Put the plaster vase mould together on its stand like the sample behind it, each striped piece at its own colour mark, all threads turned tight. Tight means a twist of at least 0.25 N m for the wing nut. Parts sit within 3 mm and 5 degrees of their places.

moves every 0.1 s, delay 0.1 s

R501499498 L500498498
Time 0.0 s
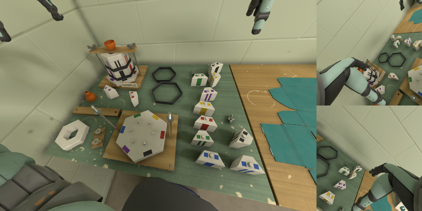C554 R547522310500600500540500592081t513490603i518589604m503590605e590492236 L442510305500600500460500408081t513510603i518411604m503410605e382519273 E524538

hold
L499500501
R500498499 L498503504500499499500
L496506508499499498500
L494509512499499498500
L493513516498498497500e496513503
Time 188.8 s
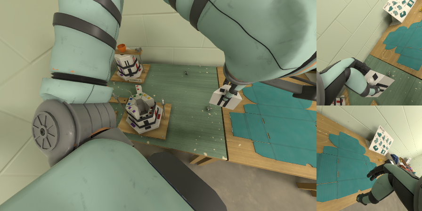C556 R619592259500600500589500546050t513508605i518571605m504571606e615519180 L545562295500600500454500411029t513485605i519443606m504442605e481495321 E542550

L497498500 B499500543
B499500552
B499499560
B499499566
B499500571
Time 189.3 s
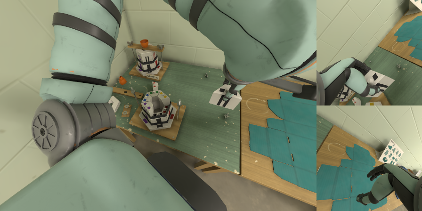C556 R619592259500600500589500546050t513508605i518571605m504571606e615519178 L545562295500600500454500411029t513485605i519443606m504442605e483495321 E542550

B499500575
B499500576
B499500576
B498500575
B498500571
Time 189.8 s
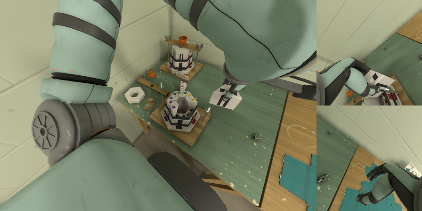C556 R619592259500600500589500546050t513508605i518571605m504571606e615519177 L545562295500600500454500411029t513485605i519443606m504442605e483495321 E542550

B499500566
Lt504474492 B499499559
B499499551
B499500542
B500500532
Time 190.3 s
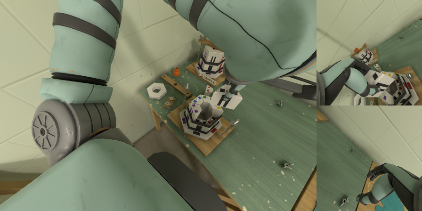C556 R619592259500600500589500546050t513508605i518571605m504571606e615519179 L545562295500600500454500411029t514484604i519443606m504442605e482495321 E542550

B500500522
B500500511
hold
hold
hold
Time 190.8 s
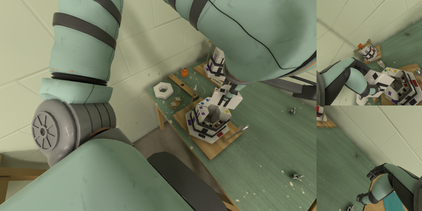C556 R619592259500600500589500546050t513508605i518571605m504571606e616519181 L545562295500600500454500411029t514484604i519443606m504442605e480495321 E542550

Lt501475493i498517494
hold
hold
L499507498
L500518496500501500500
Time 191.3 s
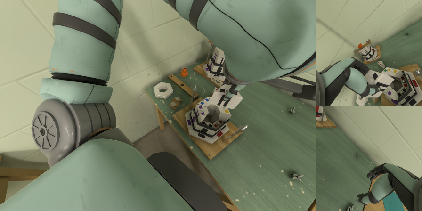C556 R619592259500600500589500546050t513508605i518571605m504571606e616519181 L545562295500600500454500411029t514484604i517443605m504442605e480495321 E542550

L501530497
L500538499
L498538500
L498532500
L498522499e511518506
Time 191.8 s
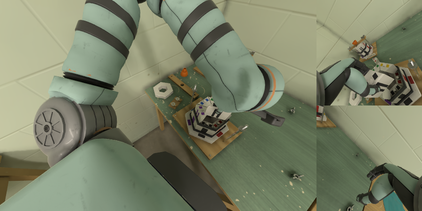C556 R619592259500600500589500546050t513508605i518571605m504571606e615519181 L545581294499600500453500412029t514484604i517443605m504442605e488503323 E542550

L498513499
L498506500
Lt500475493i500516495
L499499500
hold
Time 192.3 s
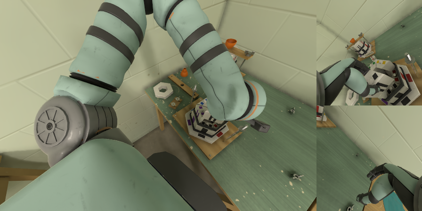C556 R619592259500600500589500546050t513508605i518571605m504571606e615519181 L545587294500600500453500412029t513484604i517443605m504442605e492508324 E542550

hold
hold
L500506500499503502500
L501514501498504505500
L500518501498503504500
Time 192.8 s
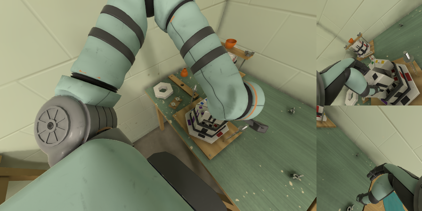C556 R619592259500600500589500546050t513508605i518571605m504571606e616519181 L546589295497600499451498413029t513484604i517443605m504442605e493510325 E542550

L499519500
L498515500
L497510501
L498507501
L499507500
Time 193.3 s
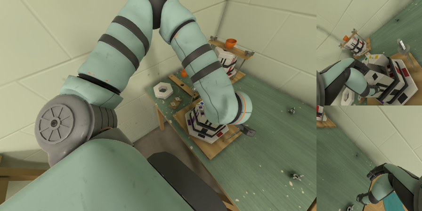C556 R619592259500600500589500546050t513508605i518571605m504571606e615519181 L545598295494600498450495414029t513484604i517443605m504442605e495517327 E542550

L498507499
L498507500
L499506500
L499506499
hold
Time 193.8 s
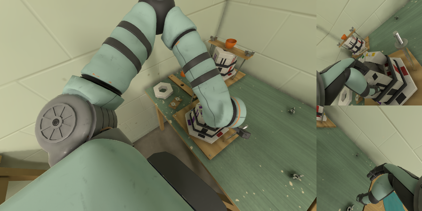C556 R619592259500600500589500546050t513508605i518571605m504571606e615519181 L545603295494600498450495414029t513484604i517443605m504442605e497520327 E542550

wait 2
Lt500481496i500512497m500507498
L499499500t500493499i500504499m500502499
Lt500501500i500499500m500499500
L498497500t500501500i500499500m500499500
L498489500t500501500i500498500m500498500
L499478499t500501500i500498500m500498500
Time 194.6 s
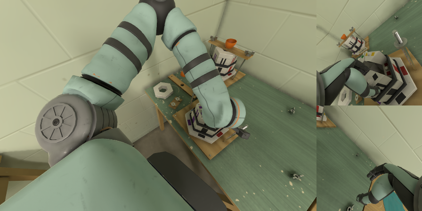C556 R619592259500600500589500546050t513508605i518571605m504571606e615519181 L545603295494600498450495414034t513487605i517441606m503440605e497521327 E542550

L499466499t500504500i500493500m500494500
L498457499t500508499i500488499m500489500
L498457499t500507500i500489500m500489501e483477497
L499463499m500493500
L499473500
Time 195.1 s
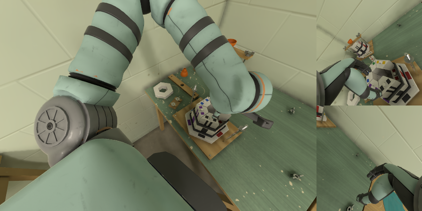C556 R619592259500600500589500546050t513508605i518571605m504571606e616519181 L545583295495600498450495414053t512494604i517428606m503429606e490508326 E542550

L499482500
L499490500
Lt500499500
hold
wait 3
L498500500
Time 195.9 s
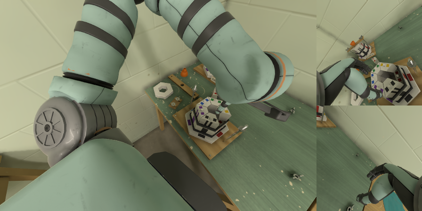C556 R619592259500600500589500546050t513508605i518571605m504571606e616519181 L545577295495600498450495414055t512495605i517427606m503427605e487503324 E542550

hold
hold
hold
B499500497
B496500487
B492500472
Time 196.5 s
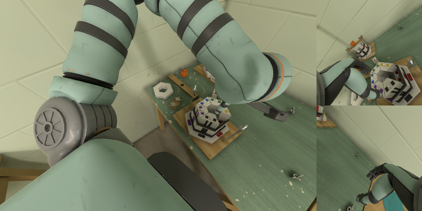C556 R619593259500600500589500546050t513508605i518571605m504571606e615519181 L545577295495600498450495414055t512495605i517427606m503427605e487504324 E542550

B489500459
L498497497 B486500448
B483500438
B481500432
B480500429
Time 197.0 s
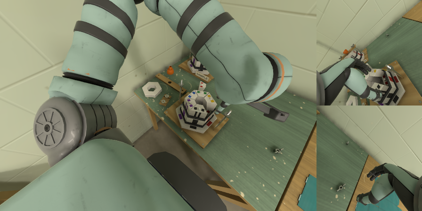C556 R619592259500600500589500546050t513508605i518571605m504571606e615519181 L545577295495600498450495414055t512495605i517427606m503427605e486503324 E542550

B480501429
B481501432
B483500439
B486500448
B489500459
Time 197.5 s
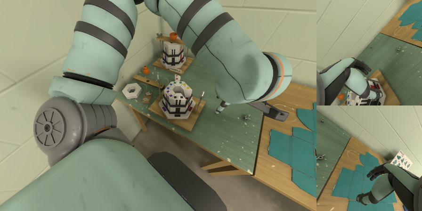C556 R619592259500600500589500546050t513508605i518571605m504571606e616519182 L545577295495600498450495414055t512495605i517427606m503427605e487504325 E542550

B492500472
B496500487
hold
hold
hold
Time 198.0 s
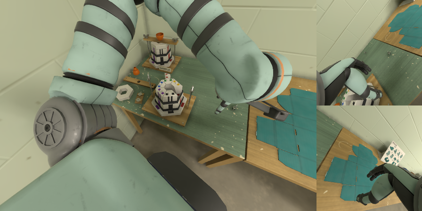C556 R619593260500600500589500546050t513508605i518571605m504571606e616519182 L545577295495600498450495414055t512495605i517427606m503427605e487504325 E542550

hold
hold
L494499509500502500500
L489500523500505500500
L483502538500508499500
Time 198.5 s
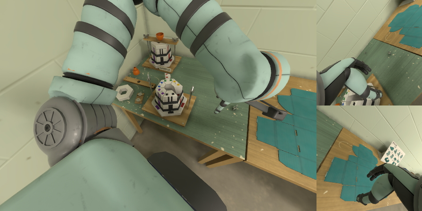C556 R619593259500600500589500546050t513508605i518571605m504571606e615519182 L545577297494600498449495414055t512495605i517427606m503427605e484504326 E542550

L478503549500510499500
L475503554501512499500
L474503555501514499500
L475503555501515499500
L476503555501516499500
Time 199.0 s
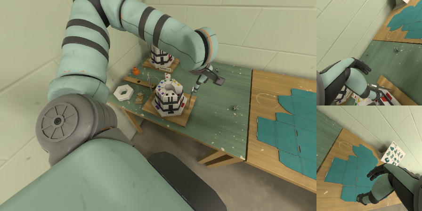C556 R619592259500600500589500546050t513508605i518571605m504571606e616519181 L534579323496600499432496427055t512495605i517427606m503427605e453518337 E542550

L476503555501516500500
L476503555501517500500
L476503555500517499500
L476502555500517499500
L476502555501517499500
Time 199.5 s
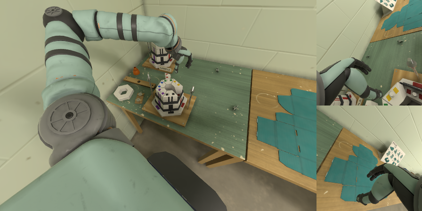C556 R619592259500600500589500546050t513508605i518571605m504571606e616519181 L521582355497600499413497451055t512495605i517427606m503427605e429525334 E542550

L476505554501517499500
L478512552501516499500
L480522548501515499500
L484535538501514499500
L489545526501513500500e521530511
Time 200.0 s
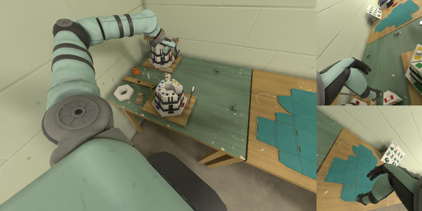C556 R619592259500600500589500546050t513508605i518571605m504571606e616519181 L509588385499600499402499480055t512495605i517427606m503427605e431533336 E542550

L494546512501511500500e519528509
L498541503501508500500e514526505
L500531499501505500500e510524503
L500522498
L500511498
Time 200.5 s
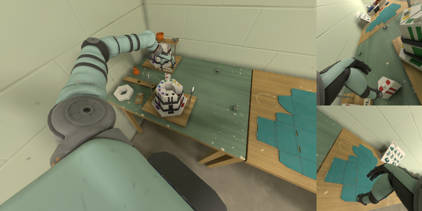C556 R619592259500600500589500546050t513508605i518571605m504571606e616519181 L506611392500600499400500497055t512495605i517427606m503427605e439548340 E542550

L500502498
hold
hold
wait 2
L500497499
L501497498
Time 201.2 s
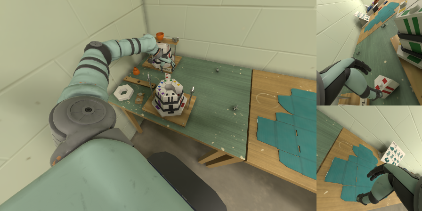C556 R619592259500600500589500546050t513508605i518571605m504571606e616519181 L506615392500600500400500498055t512495605i517427606m503427605e439550340 E542550

L501497498
hold
hold
hold
L500507499
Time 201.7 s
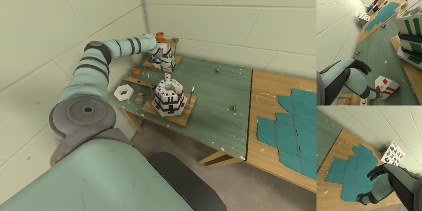C556 R619592259500600500589500546050t513508605i518571605m504571606e616519181 L507614392500600500400500498055t512495605i517427606m503427605e439550340 E542550

L500515499
L500515499e505515500
L499512500e505514500
L499506499e503508500
Le502503500
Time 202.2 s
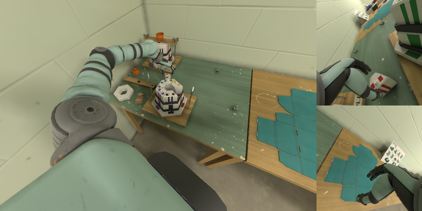C556 R619592259500600500589500546050t513508605i518571605m504571606e616519181 L507622392500600500400500498055t512495605i517427606m503427605e441555340 E542550

hold
hold
L500505499t500497500i500501500m500503500
L500511499t500495500i500503500m500505500
L500512499m500505500
